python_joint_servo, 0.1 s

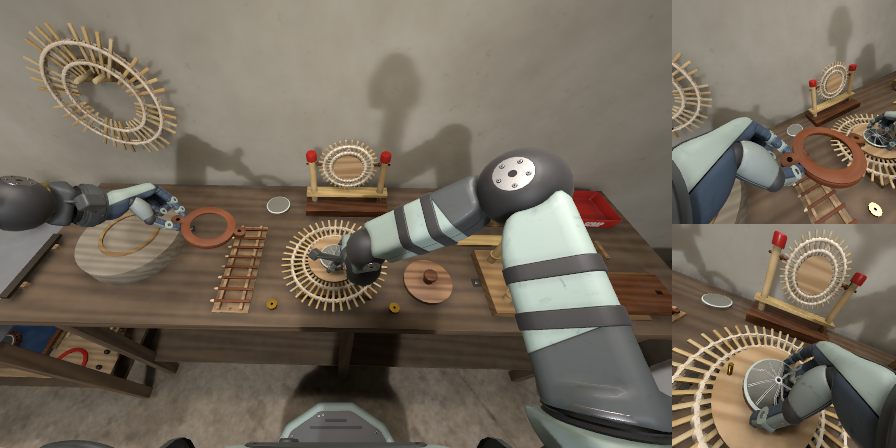R joints 111 4 47 110 45 37 39, 507 2 62, 15 41 -90, 94 -34 1, 49, tips 13 -3 104, 12 80 105, 5 37 53, -8 35 48. L joints 154 84 43 113 54 -18 -41, 463 303 261, -2 -57 -82, -100 3 1, 8, tips 13 -23 104, 13 -51 106, 6 -37 56, -9 -35 50. Torso joints 771. Base. Head 0 50. Camera 131 3 649, 64 0 -77, 0 -100 0
right.servo_j([1.933, 0.074, 0.821, 1.914, 0.789, 0.653, 0.678])
right.gripper.move(0.049)
right.move_thumb(0.013, -0.003, 0.104)
right.move_index(0.012, 0.080, 0.105)
right.move_middle(0.005, 0.037, 0.053)
right.move_ring(-0.008, 0.035, 0.048)
left.servo_j([2.692, 1.468, 0.754, 1.978, 0.942, -0.311, -0.715])
left.gripper.move(0.008)
left.move_thumb(0.013, -0.023, 0.104)
left.move_index(0.013, -0.051, 0.106)
left.move_middle(0.006, -0.037, 0.056)
left.move_ring(-0.009, -0.035, 0.050)
torso.move(0.771)
base.move(0.000, 0.000, 0.000)
head.move(-0.001, 0.879)

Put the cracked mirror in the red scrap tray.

right.servo_j([1.932, 0.076, 0.818, 1.915, 0.786, 0.657, 0.675])
right.gripper.move(0.034)
right.move_thumb(0.012, 0.008, 0.105)
right.move_index(0.013, 0.070, 0.106)
right.move_middle(0.005, 0.038, 0.053)
right.move_ring(-0.008, 0.036, 0.047)
left.gripper.move(0.000)
left.move_thumb(0.013, -0.028, 0.103)
left.move_index(0.014, -0.045, 0.104)
